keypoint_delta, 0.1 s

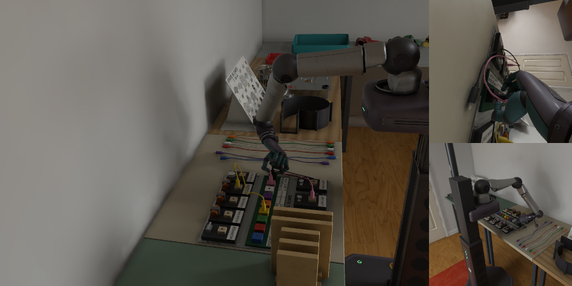R 169 847 1357, -39 69 -61, 78 -11 -62, 16, tips 18 24 107, 17 67 108, 6 43 74, -10 40 67, -22 39 59. Base. Camera 885, -3 46 89, 100 6 0

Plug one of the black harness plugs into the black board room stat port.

R501489502504501499497502505t500502500i500499500m500500502r500500501l500500500 B500500500
